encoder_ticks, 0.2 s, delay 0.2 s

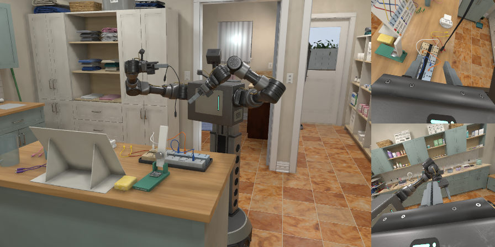R joints 97 30 -57 83 -31 49 96, 534 -29 531, -22 97 5, 97 22 0, 3. L joints 109 45 -66 110 -70 21 105, 519 139 355, 28 -69 -67, -93 -38 0, 54. Torso joints 725. Base. Camera 1796 1044 631, -78 -58 -25, -60 80 0
3157,2391,1401,2991,1698,2602,3145,3,3283,2561,1303,3301,1251,2290,3240,54,725,0,0,2048

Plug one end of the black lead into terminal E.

3139,2367,1400,3035,1761,2434,3178,3,3283,2561,1303,3301,1251,2290,3240,54,725,0,0,2048
